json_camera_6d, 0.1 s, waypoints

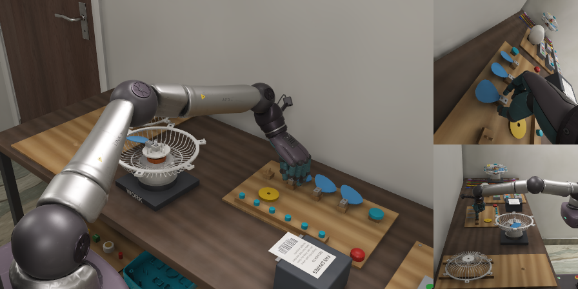R 202 91 1241, -3 85 52, 79 34 -51, 14, tips 15 26 125, 15 67 126, 6 43 74, -10 40 66, -21 39 60. Base. Camera 751, 3 -86 -52
{"arm": {"position": [0.202, 0.091, 1.241], "rotation": [0.615, -0.394, 0.683, 0.788, 0.340, -0.513], "gripper": 0.014, "thumb": [0.015, 0.026, 0.125], "index": [0.015, 0.067, 0.126], "middle": [0.006, 0.043, 0.074], "ring": [-0.010, 0.040, 0.066], "little": [-0.021, 0.039, 0.060]}, "base": [0.000, 0.000, 0.000]}

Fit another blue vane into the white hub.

{"arm": {"position": [0.202, 0.091, 1.241], "rotation": [0.612, -0.393, 0.686, 0.790, 0.334, -0.514], "gripper": 0.004, "thumb": [0.015, 0.033, 0.125], "index": [0.016, 0.059, 0.126], "middle": [0.006, 0.043, 0.073], "ring": [-0.010, 0.040, 0.066], "little": [-0.021, 0.040, 0.059]}, "base": [0.000, 0.000, 0.000]}
